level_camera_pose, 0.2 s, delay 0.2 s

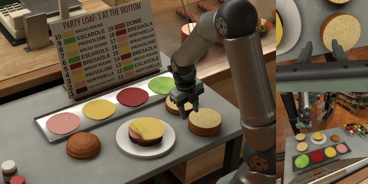R 169 977 1260, 16 98 10, 83 -19 52, 44. Camera 1070, -1 58 82, 100 1 0
R542744565516598510583481552044

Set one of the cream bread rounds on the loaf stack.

R547745566514598510583483552044
